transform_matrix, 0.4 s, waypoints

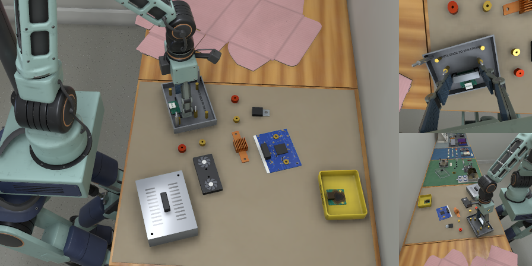R 312 170 38, 0 0 -100, 31 -95 0, 68. Base. Camera 417 -712 1176, -4 56 -82, 100 6 -1
matrix: 0.951 0.310 -0.002 0.312 0.310 -0.951 0.002 0.170 -0.002 -0.002 -1.000 0.038; gripper: 0.068
base: 0.000 0.000 0.000

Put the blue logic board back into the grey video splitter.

matrix: 0.952 0.305 0.002 0.310 0.305 -0.952 0.006 0.170 0.004 -0.005 -1.000 0.048
